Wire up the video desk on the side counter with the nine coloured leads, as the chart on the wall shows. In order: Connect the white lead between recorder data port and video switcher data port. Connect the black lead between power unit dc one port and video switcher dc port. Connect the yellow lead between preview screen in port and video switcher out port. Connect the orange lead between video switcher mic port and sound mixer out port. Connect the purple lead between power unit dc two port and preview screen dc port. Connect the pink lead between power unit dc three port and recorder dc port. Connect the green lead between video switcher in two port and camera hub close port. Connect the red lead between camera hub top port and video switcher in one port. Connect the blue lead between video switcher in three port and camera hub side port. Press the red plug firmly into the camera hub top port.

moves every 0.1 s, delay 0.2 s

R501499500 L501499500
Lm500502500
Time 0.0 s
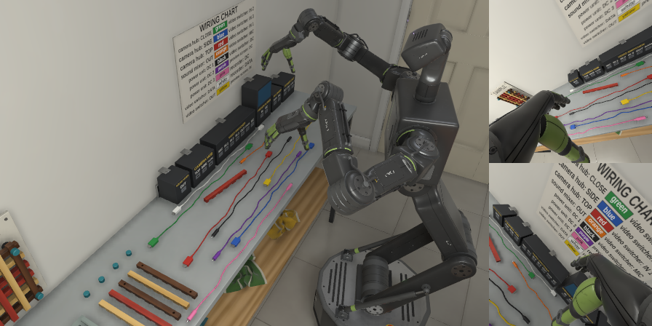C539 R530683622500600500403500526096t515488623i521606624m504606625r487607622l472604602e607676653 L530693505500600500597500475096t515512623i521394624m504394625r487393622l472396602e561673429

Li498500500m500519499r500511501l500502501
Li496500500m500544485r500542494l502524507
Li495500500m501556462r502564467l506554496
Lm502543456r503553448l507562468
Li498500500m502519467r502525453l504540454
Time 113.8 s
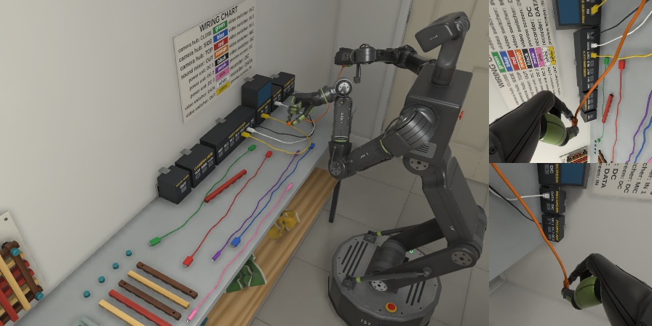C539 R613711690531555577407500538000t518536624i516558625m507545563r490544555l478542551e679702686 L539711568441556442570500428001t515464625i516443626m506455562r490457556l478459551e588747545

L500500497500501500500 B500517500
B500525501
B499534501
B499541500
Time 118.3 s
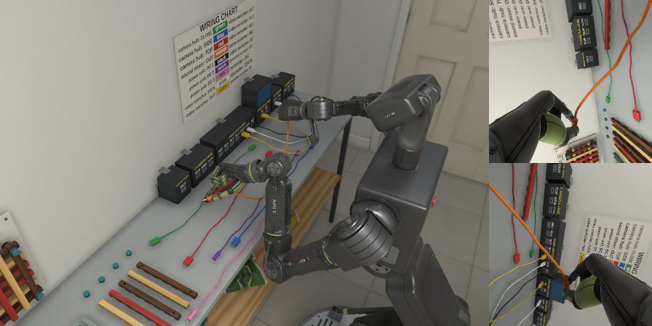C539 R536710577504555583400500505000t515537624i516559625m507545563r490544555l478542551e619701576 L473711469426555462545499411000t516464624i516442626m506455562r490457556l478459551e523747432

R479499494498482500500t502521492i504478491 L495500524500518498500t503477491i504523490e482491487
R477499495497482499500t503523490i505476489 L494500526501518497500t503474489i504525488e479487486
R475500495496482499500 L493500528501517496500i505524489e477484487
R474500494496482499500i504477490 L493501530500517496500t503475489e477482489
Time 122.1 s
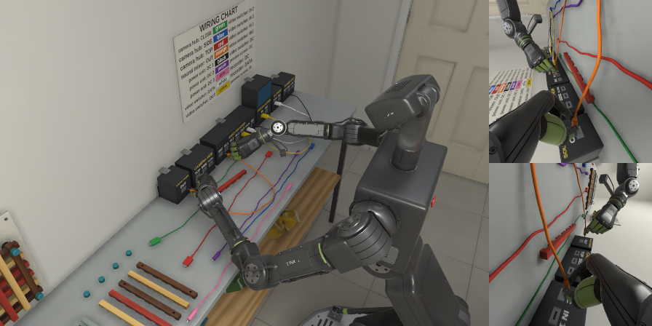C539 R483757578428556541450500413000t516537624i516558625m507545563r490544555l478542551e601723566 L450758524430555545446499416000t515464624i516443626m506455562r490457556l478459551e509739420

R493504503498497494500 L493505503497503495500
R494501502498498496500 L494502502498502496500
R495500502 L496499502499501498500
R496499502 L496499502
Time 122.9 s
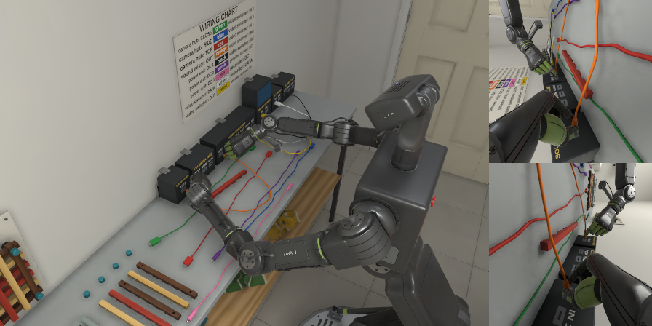C539 R477760581431563535454500411000t516537624i516558625m507545563r490544555l478542551e590721562 L445761527436562544443500418001t515465624i516443626m506455562r490457556l478459551e505732428

Rt501513496i502487496
Rt501516494i503485494
Rt500513496i502487496
Rt500516494i502485494
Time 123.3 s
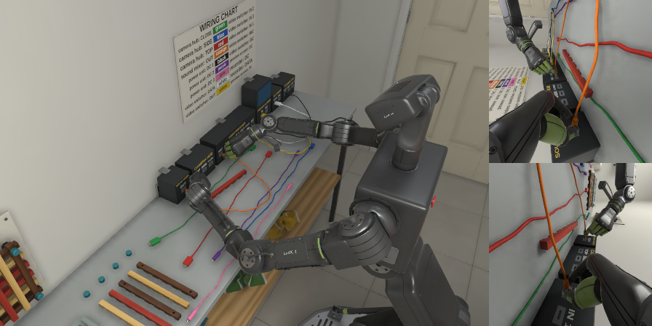C539 R477760581431563535454500411000t516537624i516558625m507545563r490544555l478542551e590721562 L445761527436562544443500418001t515465624i516443626m506455562r490457556l478459551e505732428

Rt500514495i501486495
Rt501517494i503483494 L500499500
R499499500t501520492i503481492
R498499500t502522490i504478490 L499498500
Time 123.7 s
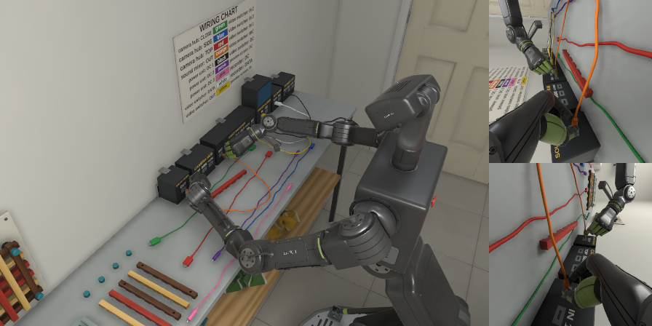C539 R477760581431563535454500411000t516537624i516558625m507545563r490544555l478542551e590721562 L445761527436562544443500418001t515465624i516443626m506455562r490457556l478459551e505732428

R498498500t502525489i504476488 L498498500t501484494i503516493
R498498501t502525489i505475488 L498499500t501481493i503519492
R498499501 L498499500t501478491i504521490
R497499501 L497499500t502476490i505524489
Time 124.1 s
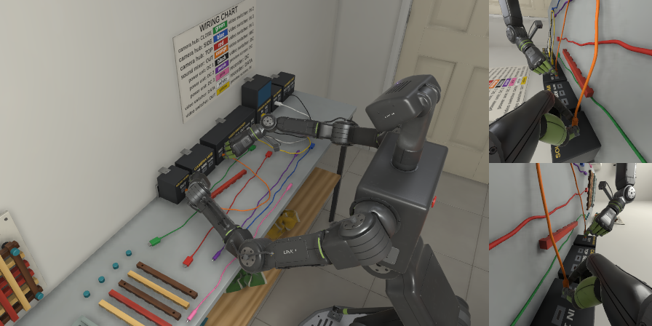C539 R477759581431563535454500411000t516538624i517558625m507545563r490544555l478542551e589721562 L444760527436563544443500418000t516464624i516443626m506455562r490457556l478459551e505731429

R497499502 L497499500t502473488i505526487
R498499501 L497499500t502472488i506527487
R498498501 L497499500t501473488i505527486
hold
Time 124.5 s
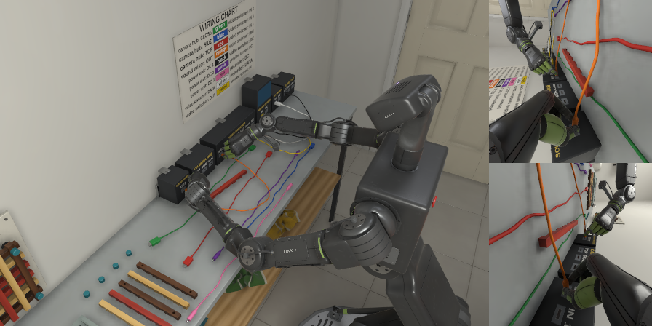C539 R476760582431563535454500411000t516538624i516557625m507545563r490544555l478542551e588721561 L444760527436562544443500418000t516464624i516443626m506455562r490457556l478459551e505731430

hold
hold
L498499499
R498499501 L498499500
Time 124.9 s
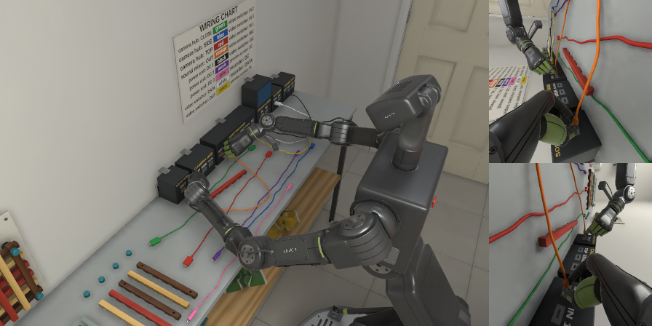C539 R476759582431564535454500411000t516538624i516557625m507545563r490544555l478542551e587721561 L443760528436562544443500418000t516464624i517444625m506455562r490457556l478459551e505730430

R497499501 L497499501
R496499502 L495499501
L494499502
R495500503 L493499502
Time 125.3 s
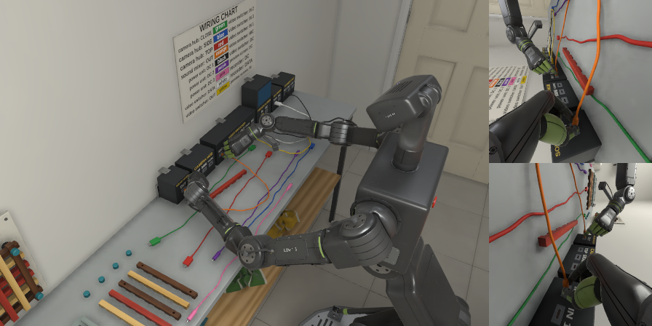C539 R476759582431564535454500411000t517538624i516557625m507545563r490544555l478542551e586720561 L443760528436563544443500418000t516463624i517443625m506455562r490457556l478459551e505730431

R494500504 L492499502
R493499504 L491499503
R493499505 L490499503
R493500505 L491500503
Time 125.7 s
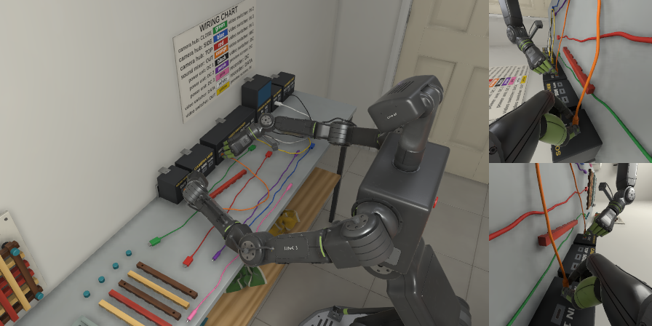C539 R475759582431564535455500411000t517538624i516557625m507545563r490544555l478542551e585720560 L442760528436563545443500418000t517463624i517443625m506455562r490457556l478459551e505728433

Rt499525489
hold
hold
R498500501 L496500500
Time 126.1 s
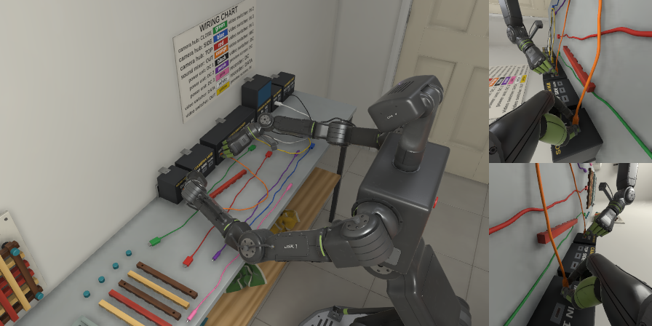C539 R474759583431564535455499411000t517538624i516557625m507545563r490544555l478542551e584720560 L441760529436563545443500418000t517463624i517443625m506455562r490457556l478459551e505727433

R500500499e504498504 L499500499
R501500498 L502500498t501474488i504528486
R502500497 L504500498
R503500497 L504500498
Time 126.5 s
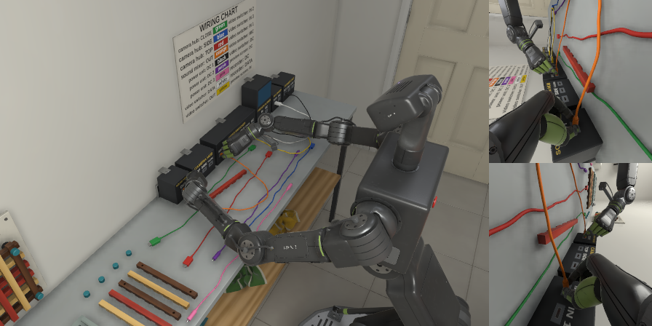C539 R475760583431563535454500411000t516538624i516557625m507545563r490544555l478542551e585719560 L442760528436563544443500418000t517463624i517443625m506455562r490457556l478459551e505728432

L503500498
hold
hold
R501499498t500513495i502487495 Lt502486495i502515494
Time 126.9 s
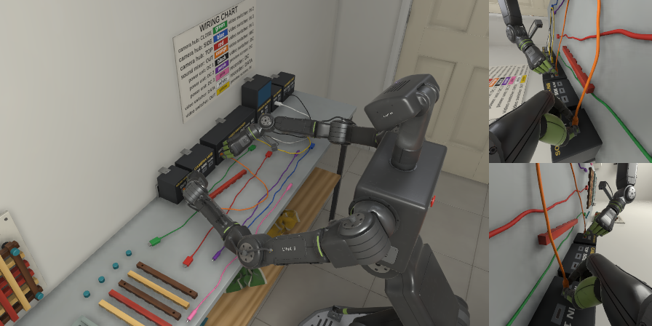C539 R475760582431563535454500411000t515538624i516557625m507545563r490544555l478542551e587720562 L442760528436562544443500418000t515463624i517443625m506455562r490457556l478459551e505730431

Rt501500500i500499500 L502499499t501500500i500501500
Rt501498500i500502500 L501499499t500502500i500498500
R500497498t500496500i499504500 L500498499t500504500i500496500
R501495498t500497500 L501496498t500505500i499494500m500500502r500501502l500501501
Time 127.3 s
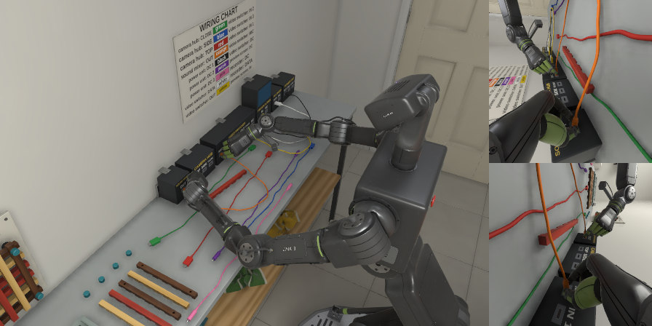C539 R475760582431563535454500411001t515536624i516559625m507545563r490544555l478542551e587720561 L442760528436562544443500418002t515466624i516442626m506455562r490457556l478459551e505730431

R503491497 L503492496t500505500i499494500m500503504r500503503l501502505
R510484494t500497500i500501500m500500502r500499501l500499501 L509485492t500503500i499496500m500500506r500501505l500501504
R517478490t500497500i500501500r500497503 L516477489t500501500i500499500m500502506r500501503l500501503
R525475485500499500500i500501500m500499507r500499505l501498505 L524474484m500500507r500499505l500501504
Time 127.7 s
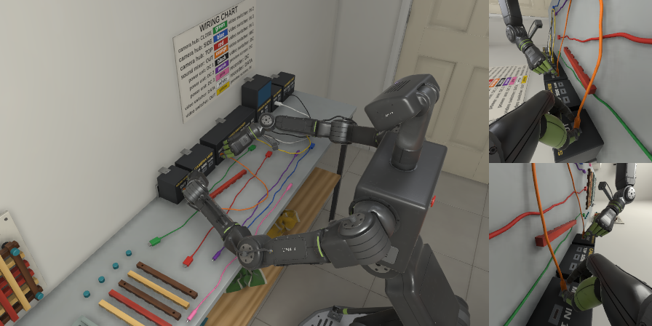C539 R477757581431563535454500411006t515533624i515562625m507545563r490543556l478542551e590719563 L444757527436563544443500418009t515471624i515436626m507457566r490459559l478460554e505730428

R528475482m500499504r500497505l501499504 L529474481r500501505l501501504
R523481485m500499507r500499506l501499506 L524480484m500499504r500501505l501500504
R515488489m500500505r500499505 L515487490
R507494495m500500505l500499504 L506494495500499500500
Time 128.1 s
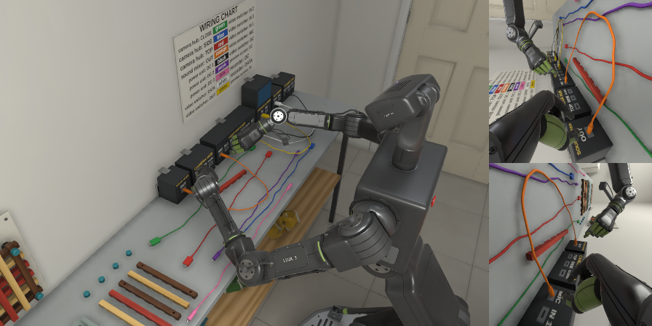C539 R487747575431563535455500411008t515530624i515564625m507543569r490540562l479540556e604716570 L455747521436562545443500418010t515471624i516436626m507457573r490460565l479461559e504735418

Rr500500502l500500502
Rm499500502
Rr500500501
R501498498
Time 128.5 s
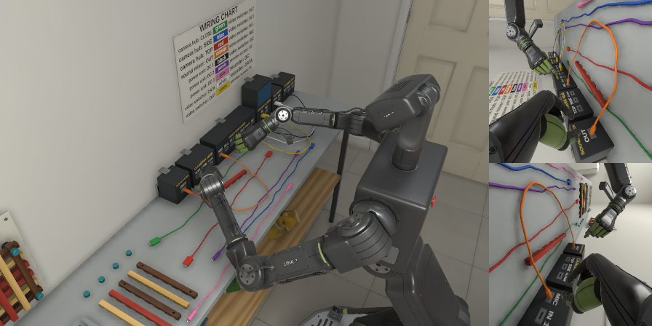C539 R489746574431563535455500411008t515530624i515564625m507543573r490540565l479539559e605715570 L456746520435562544444500417010t515471624i516436626m507456574r490460566l479461560e505735416

hold
B501499500
hold
hold
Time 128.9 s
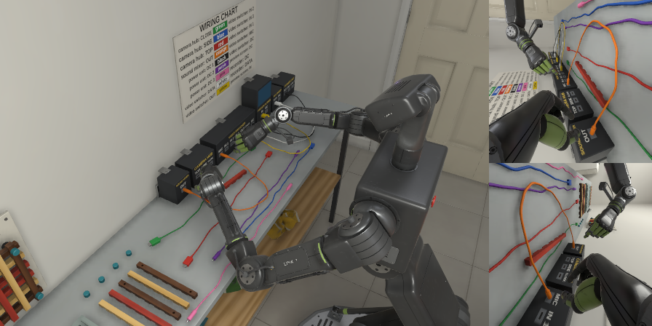C539 R489746574431563535455500411008t515530624i515564625m506543574r490540566l479539559e605715571 L456746520435562544444500417010t515471624i516436626m507456574r490460566l479461560e504735417

B501499500
B501498500
B502497500
B503496500
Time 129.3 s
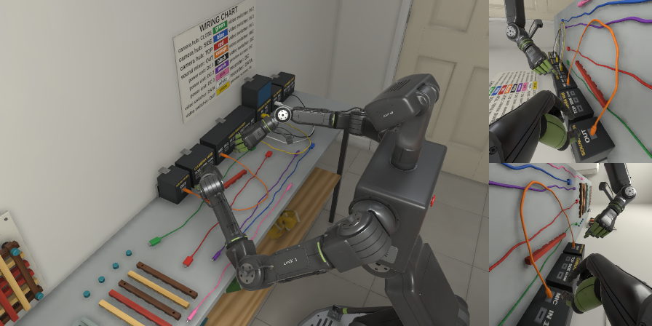C539 R489746574431563535455500411008t515530624i515564625m506543574r490540566l479539559e605715571 L456746520435562544444500417010t515471624i516436626m507456574r490460566l479461560e504735417

B504496500
B504495500
B504495499
B505494499
